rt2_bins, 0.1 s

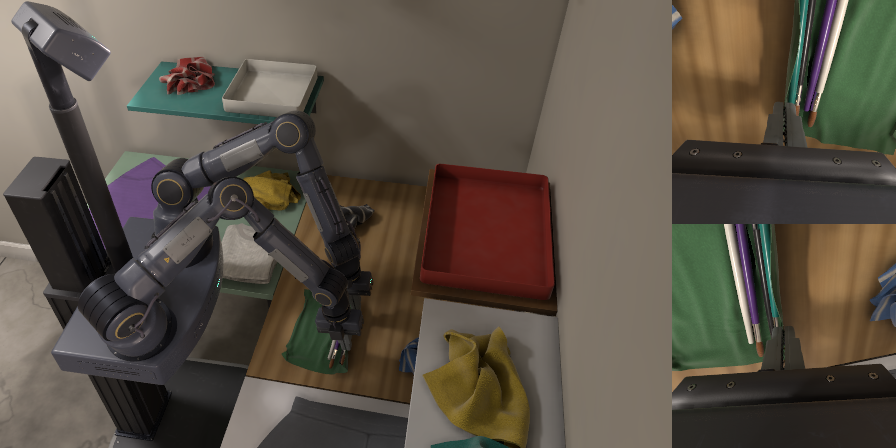R 526 -2 802, 17 -1 -99, 98 -6 17, 2. L 534 125 802, 16 -1 -99, -98 6 -16, 2. Base. Camera 681 -927 2154, -13 70 -70, 99 16 -2

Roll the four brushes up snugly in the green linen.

0 125 129 129 126 124 128 246 124 128 128 127 125 128 246 128 128 128
